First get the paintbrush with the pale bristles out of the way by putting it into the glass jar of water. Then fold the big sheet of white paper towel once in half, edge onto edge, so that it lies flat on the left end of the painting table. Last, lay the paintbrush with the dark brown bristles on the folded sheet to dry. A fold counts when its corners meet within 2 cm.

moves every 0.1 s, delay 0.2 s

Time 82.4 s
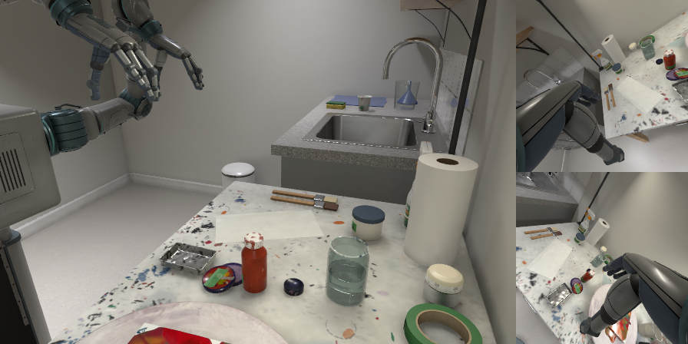C522 R436522407500600499600500490093t515490622i521603619m504605623r487605619l472601598e363503342 L442528483500600500400500510093t515510622i521397619m504395623r487394619l472398598e394548535

hold
Lm500501500
Li498500500m500515501r500508502l500502501
Li496500500m500539494r500536501l501519507
Li495500500m501557477r501558485l504543503
Lm502550466r503559464l508560482
Lm502528471r504537462l509547467
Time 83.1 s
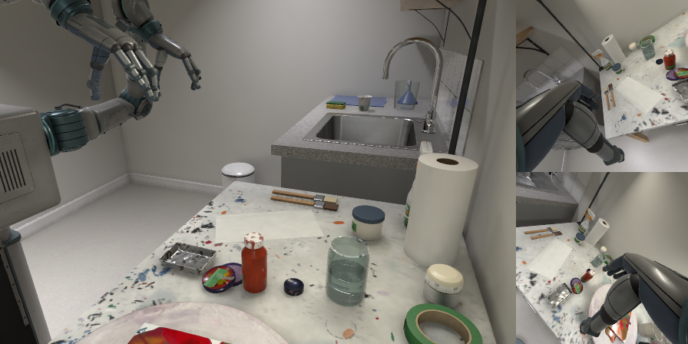C522 R436522407500600499600500490093t515490622i521603619m504605623r487605619l472601598e363503342 L442528483500600500400500510085t515510622i518397619m504424621r487418622l472410604e394548535

Lr503515473
Lm501503494l503506488
Lt500499500i500501500r500501494l502502494
L502502501500499500500t500488500i499511503
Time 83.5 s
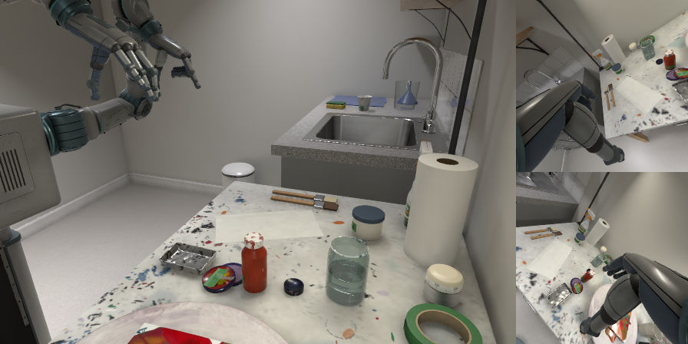C522 R436522407500600499600500490093t515490622i521603619m504605623r487605619l472601598e363503342 L442528483500600500400500510065t515510622i516397619m506463588r491468582l481466575e394548535

L506506501499497500500t500488500i499510503
L514514503497493500500t500489500
L522522506496488499500t500491495i500507499
L528529508495485499500t500489487i500511489
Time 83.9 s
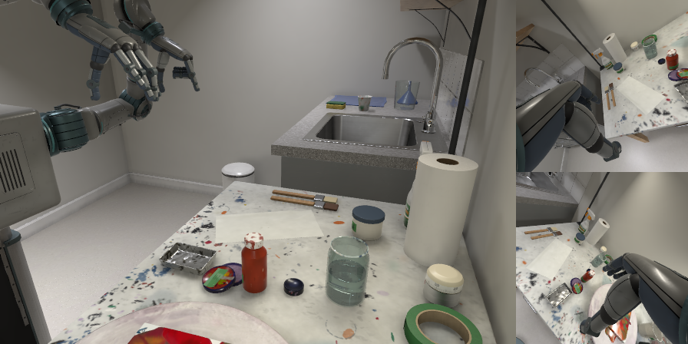C522 R436522407500600499600500490093t515490622i521603619m504605623r487605619l472601598e363503342 L444530483500600498400500506049t515499622i515406621m507464587r491468578l482468571e394549535

L532534508494483499500t500491487i501513484
L534535508494482499500t501491489i501510486
L535536508494481499500t502489493i502510493
L535536508493481499500t502488496i502510498
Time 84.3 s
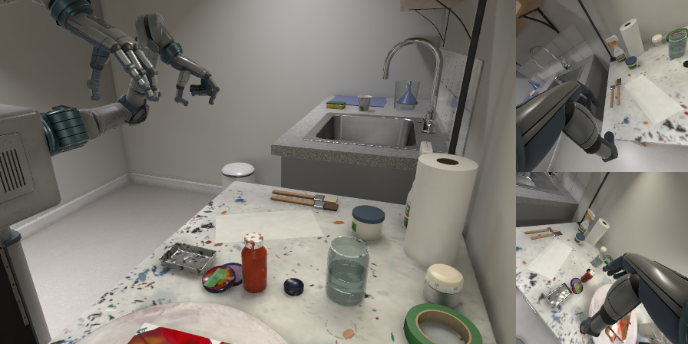C522 R436522407500600499600500490093t515490622i521603619m504605623r487605619l472601598e363503342 L457543486502600491401500483030t515487610i515420610m507464587r491468578l482468571e390553536

L534536508493481498500t500495498i501503498m500500499r500501499
L534535509494481498500t500490496i501510495m500501496r500501496l501500497
L534536509494481499500t500498499i500502500m499500500r500501500l501500500
L534536508494481499500i500502500m500500501
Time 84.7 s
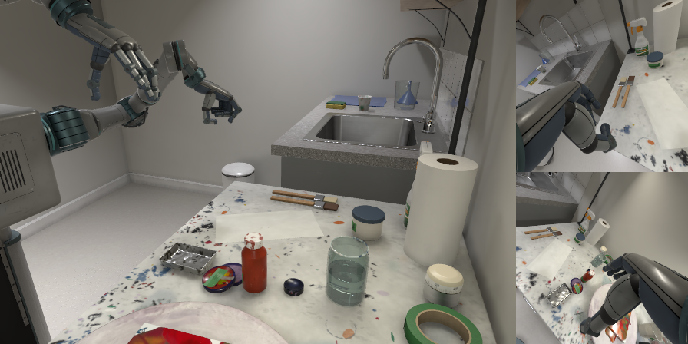C522 R436522407500600499600500490093t515490622i521603619m504605623r487605619l472601598e363503342 L473559489507598482410498456014t517476605i517429605m507464586r491469578l482468570e388556537

L535536508494481498500t501494498i501508498m500501498r500501498l501500499
L535536508494480498500t500499500i500503500m500499500r500500499l501500500
L534535508494480499500t500502501i499497502m500499501r500499500l500499501
L535536508494481499500
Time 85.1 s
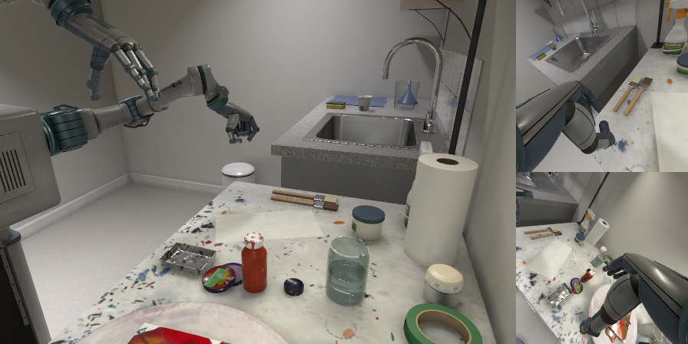C522 R436522407500600499600500490093t515490622i521603619m504605623r487605619l472601598e363503342 L488574493514596476426494433004t518470602i518436603m506465585r491470577l482468569e392555536

L535536508494481498500
L533535507494481498500
L531534506494483499500
L527532505495486499500
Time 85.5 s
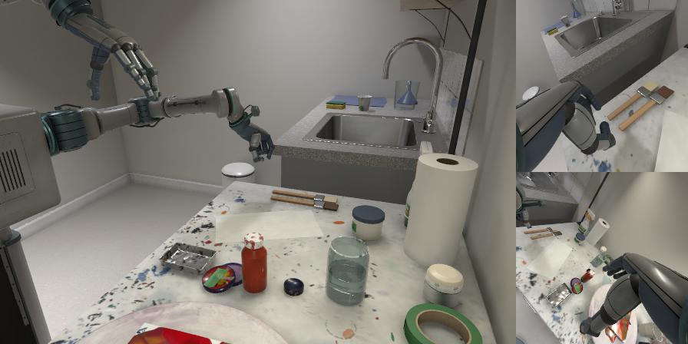C522 R436522407500600499600500490093t515490622i521603619m504605623r487605619l472601598e363503342 L503590496523593473447488416011t517473604i517431606m506463586r491468578l481468570e401553532

L521530502497490499500
L515526499498494499500
L510521498
L506516498
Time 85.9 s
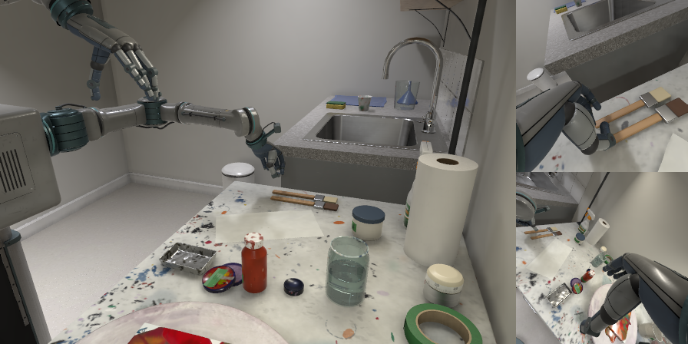C522 R436522407500600499600500490093t515490622i521603619m504605623r487605619l472601598e363503342 L514603497528591471463483409011t518473604i517431606m506463586r491468578l481467570e410553527

L504510498
L502506499
hold
hold
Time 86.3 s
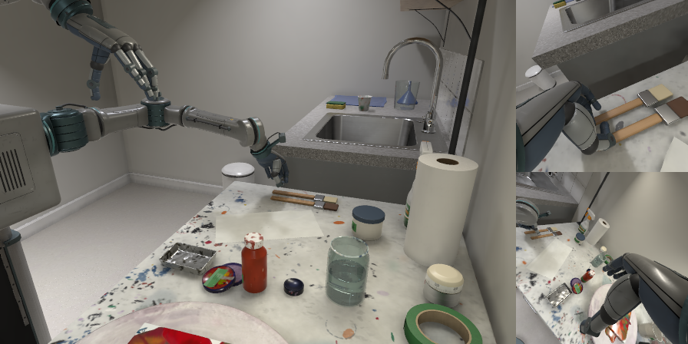C522 R436522407500600499600500490093t515490622i521603619m504605623r487605619l472601598e363503342 L517609497529591471464482408011t518473604i517431606m506463586r491468578l481467570e414554524

hold
L501502501
L503504501
L506506501
L508507502500501500500
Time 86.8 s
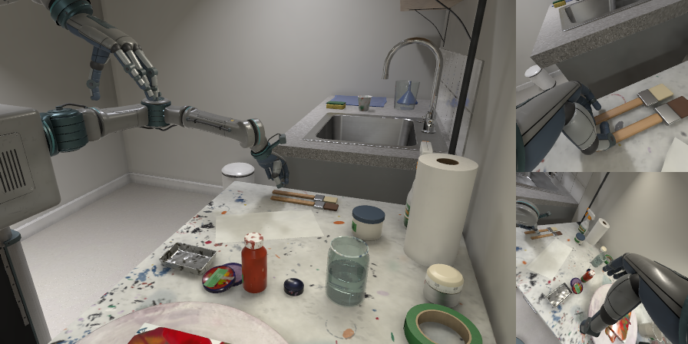C522 R436522407500600499600500490093t515490622i521603619m504605623r487605619l472601598e363503342 L517611497529591471464482408011t518473604i517431606m506463586r491468578l481467570e414554524

L507506502
L505504502
L503502501
hold
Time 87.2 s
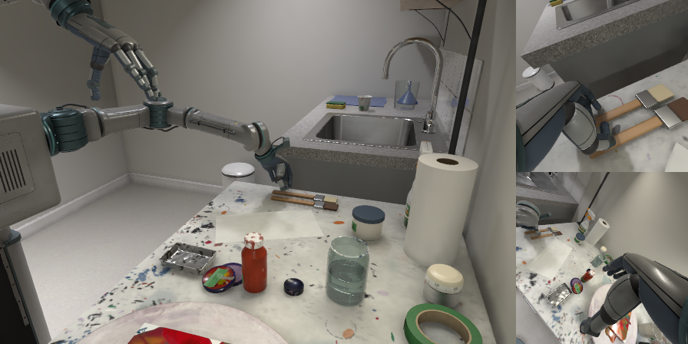C522 R436522407500600499600500490093t515490622i521603619m504605623r487605619l472601598e363503342 L520613497529591471463482409011t518473604i517431606m506463586r491468578l481467570e416554522

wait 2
L500501501
L501503502501501500500
L501504502
L501505501
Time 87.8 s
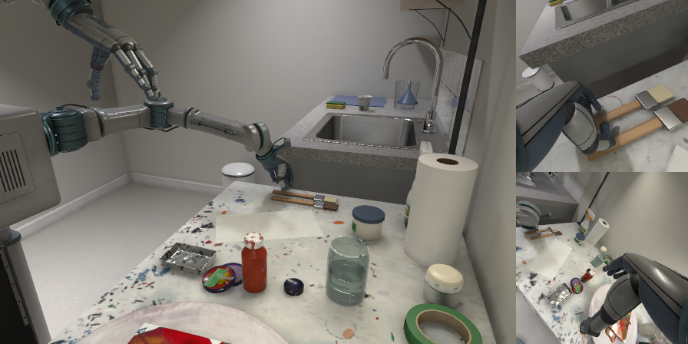C522 R436522407500600499600500490093t515490622i521603619m504605623r487605619l472601598e363503342 L521613498529591471463482409011t518473604i517431606m506463586r491468578l481467570e416554522

L500505501
L500505500
L500505500
L500505500
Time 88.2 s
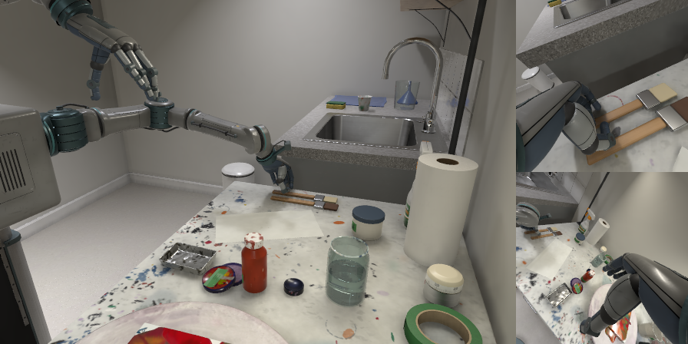C522 R436522407500600499600500490093t515490622i521603619m504605623r487605619l472601598e363503342 L521615498528592471462483409011t518473604i517431606m506463586r491468578l481467570e417554522

L500505500
L500505500
L500505500
L500505500
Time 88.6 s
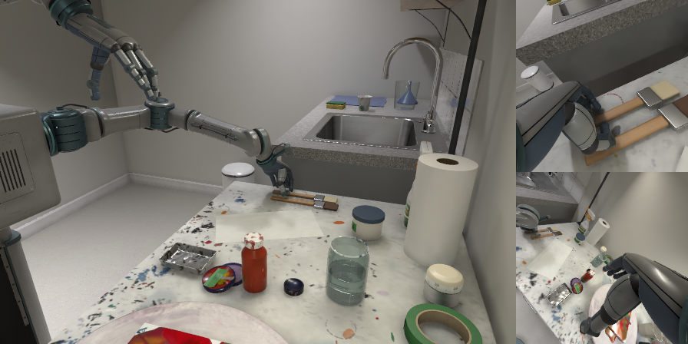C522 R436522407500600499600500490093t515490622i521603619m504605623r487605619l472601598e363503342 L521618498529591471462483409011t518473604i517431606m506463586r491468578l481467570e417555522

L500500500
hold
hold
Li500499500
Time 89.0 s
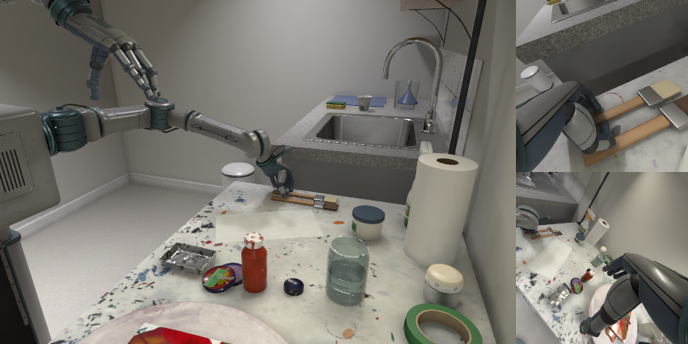C522 R435522407500600499600500490093t515490622i521603619m504605623r487605619l472601598e363503342 L521618498529591471462483409011t518473604i517432605m506463586r491468578l481467570e417555522

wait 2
Lt500495500i500504500
hold
Li501505500
Lt500498500i501505499
Li501505499
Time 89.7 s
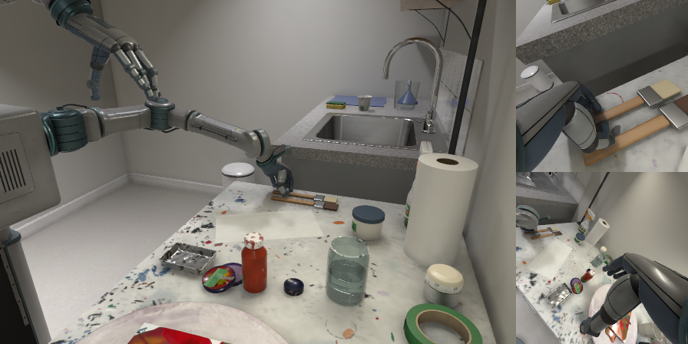C522 R436522407500600499600500490093t515490622i521603619m504605623r487605619l472601598e363503342 L521618498529591471462483409006t517470604i518434605m506463586r491468578l481467570e417555522

Lt500498500i501505499
Lt500501499i500501499
L500501500t500499498i500502498m500501499r500501498l501500499
L500502500t500496497i500505497m500502496r500501496l502501496
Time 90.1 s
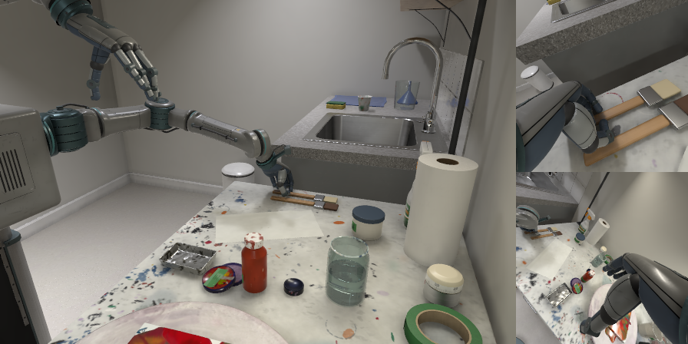C522 R436522407500600499600500490093t515490622i521603619m504605623r487605619l472601598e363503342 L521618498529591471462483409002t518468604i519439605m506463586r491468578l481467570e417555522

L500502500t501494498r500501496
L500502500i501505498m500502496r500501496l502501496
L500503500i501506497m500502496r500501496l501501496
Lm500502496r500501496l501501496
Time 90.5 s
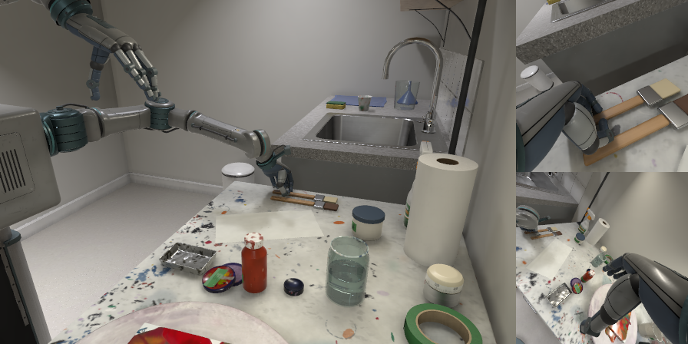C522 R435522407500600499600500490093t515490622i521603619m504605623r487605619l472601598e363503342 L521619498529591471462483409000t518467603i519439604m507465583r491469575l483469566e417555522

Lm500501496r500501496l501500496
Lm500501496r500501496l501500496
Lt500496497m500501496r500501496
Lm500501496r500501496l500500497
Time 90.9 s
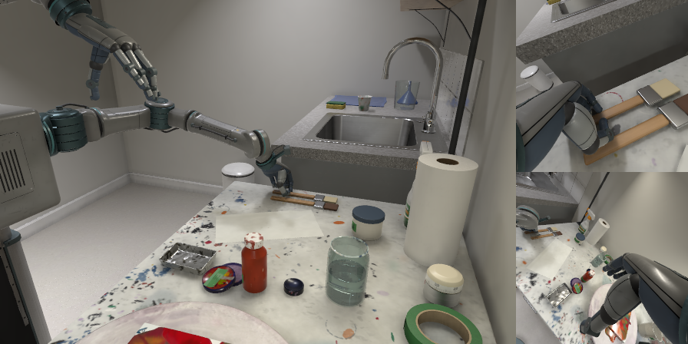C522 R435522407500600499600500490093t515490622i521603619m504605623r487605619l472601598e363503342 L521619498529591471462483409000t518467604i519439604m507467579r492470571l483469562e417555522

L501501500m500501496r500500496
L501499500
L501497501m500500497r500500497
L501486500500501500500
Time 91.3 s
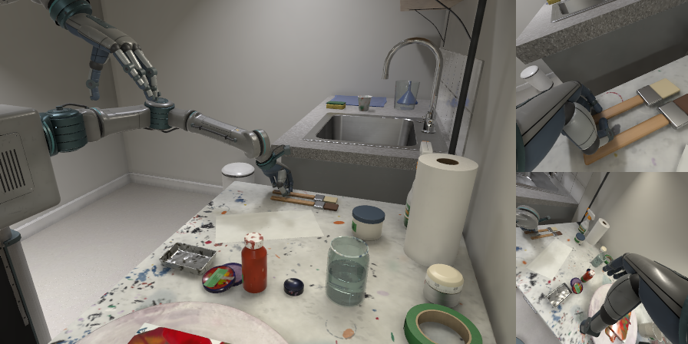C522 R435522407500600499600500490093t515490622i521603619m504605623r487605619l472601598e363503342 L521618498529591471462483409000t518466604i518439604m507468574r492471567l483469557e417555522

L501474499500502501500
L502463497502505503500
L506455495504510506500
L509451491506515509500
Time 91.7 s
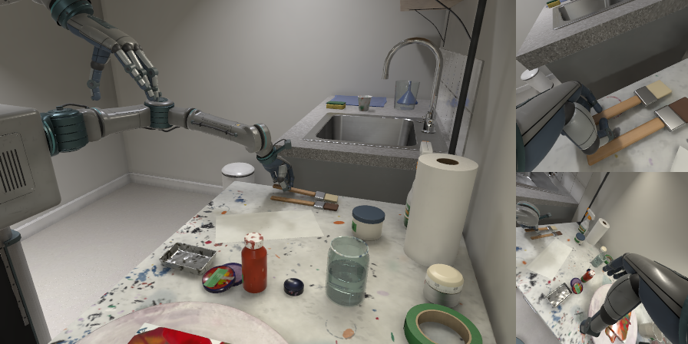C522 R436522407500600499600500490093t515490622i521603619m504605623r487605619l472601598e363503342 L521611498527592471460483410000t518467604i519439604m507468571r492472565l483469557e417553522

L512450488508519510500
L514452485509522511500
L515454482510523511500
L516457479511522510500e526485461
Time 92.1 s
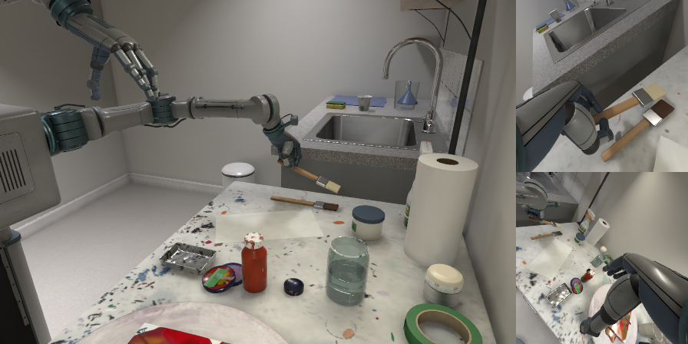C522 R436522407500600499600500490093t515490622i521603619m504605623r487605619l472601598e363503342 L524592495511596475445485418000t518466604i519439603m507468571r492472565l483469557e422550517

L517459476512522508500
L515464473513522507500
L513464470513522506500
L508467467514522505500
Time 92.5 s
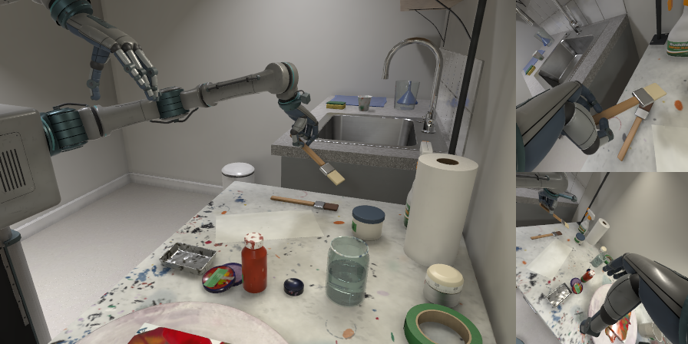C522 R436522407500600499600500490093t515490622i521603619m504605623r487605619l472601598e363503342 L530573487490599491422486439000t519466604i519439604m507468571r492472565l483469557e433542500

L503470465515522504500
L500474463515522503500
L499477462514522503500
L500480459514522501500t499496495i501505498m500499499r500500498
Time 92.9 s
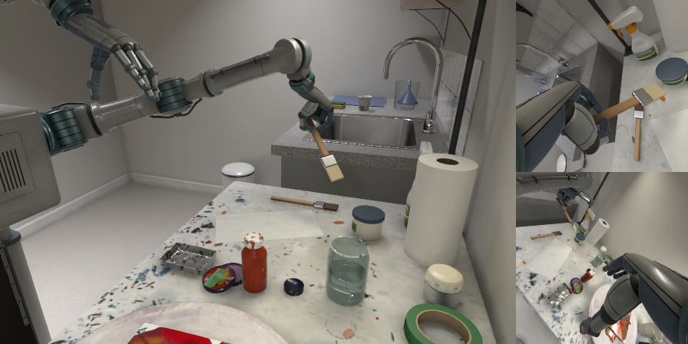C522 R436522407500600499600500490093t515490622i521603619m504605623r487605619l472601598e363503342 L534558473483597517407489465000t519466604i519439604m507468571r492472565l483469557e438534481

L502483456515522500500
L503486454515522499500t499497496i501504499e499499475
L503489452514522498500
L504492450514522496500t498499497i500503499
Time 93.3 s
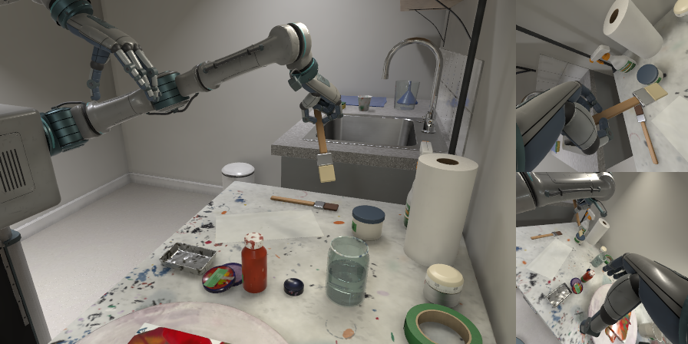C522 R436522407500600499600500490093t515490622i521603619m504605623r487605619l472601598e363503342 L534549456491590543400491496000t518466604i519439604m507467570r492472565l483469557e438530469

L504493450513521495500m500500501r500499499
L504495448513521495500l501500501
L504496447512521494500t500497497i501504498
L503498446511521493500t500496497i501505498r500500498
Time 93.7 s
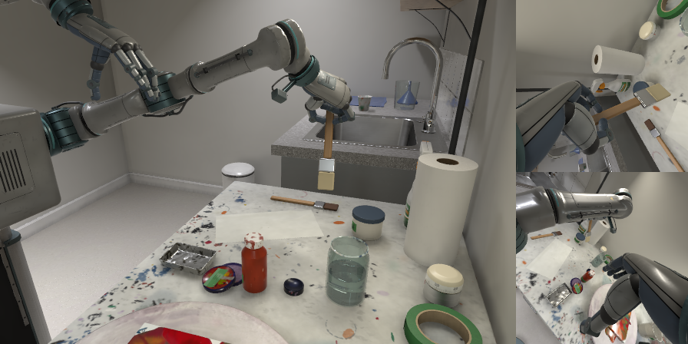C522 R436522407500600499600500490093t515490622i521603619m504605623r487605619l472601598e363503342 L536545435512579561404494527000t518467604i518439604m507467570r492471565l483469557e438529459

L501499448511521492500m500500499e499505488
L499501448510521491500t500496497i501506498e501507492
L498502448509520490500i501506497
L497502452508519490500t500496496
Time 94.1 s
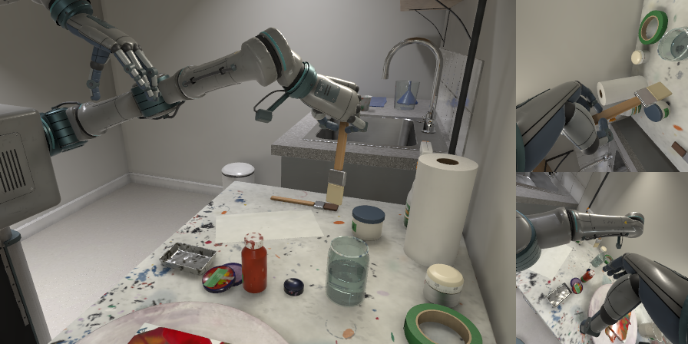C522 R436522407500600499600500490093t515490622i521603619m504605623r487605619l472601598e363503342 L538543412540564566417495555000t517466604i519439604m507467571r492471564l483469557e437530451

L497503456507517492500
L498502468505513494500
L499502479504508496500t499498497i500504499
L500501491502504498500t499499497i500503499
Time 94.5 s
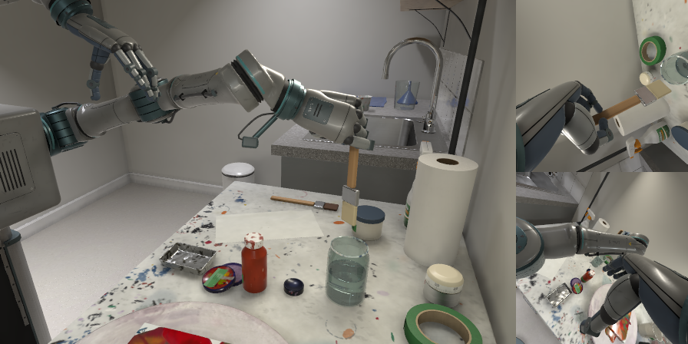C522 R436522407500600499600500490093t515490622i521603619m504605623r487605619l472601598e363503342 L538544388567548557437497577000t518466604i519439604m507467570r492471564l483469557e436532446

Lt499500498i500502499m500500502r499500499l500500502
Lm500500503r499499500l500500503
Lm500500504r499499501
Ll501500503
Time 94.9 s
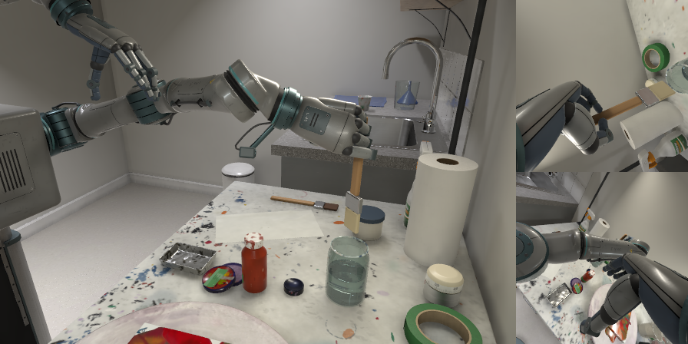C522 R436522407500600499600500491093t515490622i521603619m504605623r487605619l472601598e363503342 L538544385572544554441496581000t517467603i518439604m507467571r492471565l483469557e436532445

L499501500
L499504499500500499500
L499509499501500498500
L499513498502500498500m500499501r500501500l501500502
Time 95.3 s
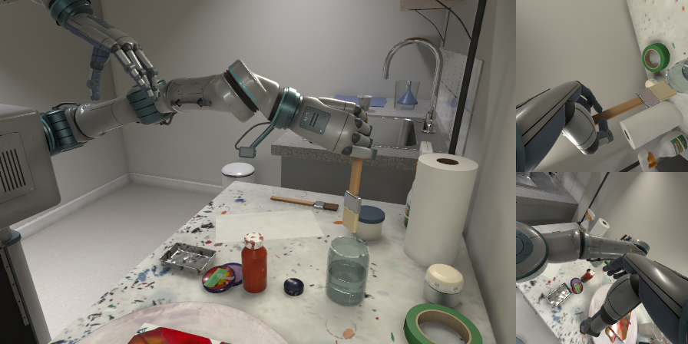C522 R436522407500600499600500490093t515490622i521603619m504605623r487605619l472601598e363503342 L537544384572544554441496581000t517467603i518439604m507468574r492470567l483469559e436532446

L499517498e504510502
L499520498e504510503
L500525500e504509504
L500529500
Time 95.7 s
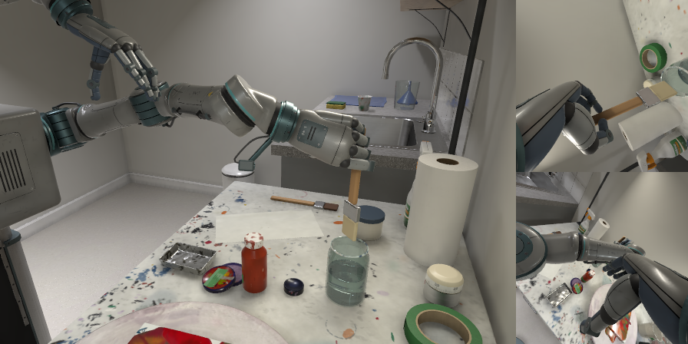C522 R436522407500600499600500490093t515490622i521603619m504605623r487605619l472601598e363503342 L537550384573542555441496581000t517467603i518439604m507467575r492471568l483470560e437535447

L500534500
L500537499
L500536499
L500534500e503515500
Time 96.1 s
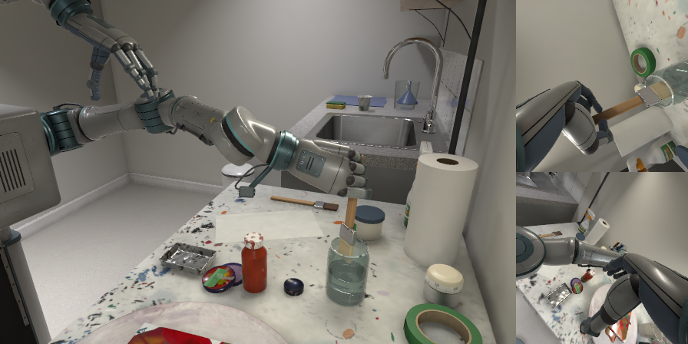C522 R436522407500600499600500490093t515490622i521603619m504605623r487605619l472601598e363503342 L537562384573541555441496581000t517467603i518439604m507467575r492471568l483470560e438539449

L500527500e502513500
L500519500e501509500
L500511500
L499505500
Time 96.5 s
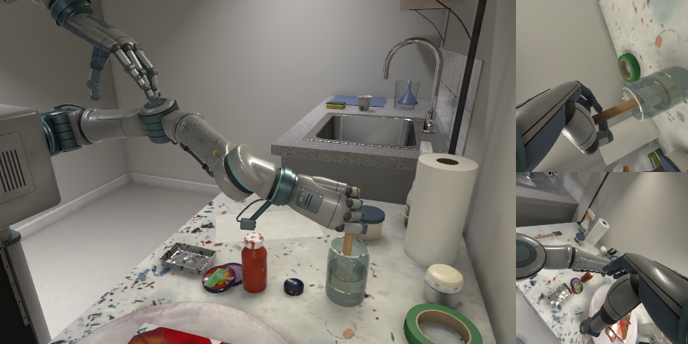C522 R436522407500600499600500490093t515490622i521603619m504605623r487605619l472601598e363503342 L537576384572542555441497581000t517467603i518439604m507467575r492471568l483470560e439544449

hold
L500500500501500500500
hold
hold
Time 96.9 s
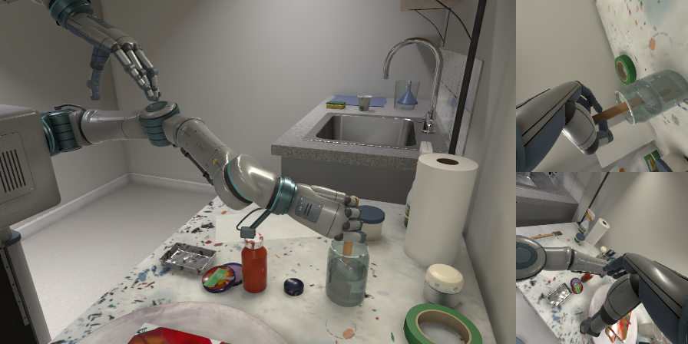C522 R436522407500600499600500490093t515490622i521603619m504605623r487605619l472601598e363503342 L537579384573542555441497581000t517467603i518439604m507467575r492471568l483470560e440546449

Lt500500499r500499499l500499501
Lt501501502i500498504m500500501
Lt502508510i498486513m500499503r500499500l500499502
Lt497524517i496469515m500500506r499500503l501500503
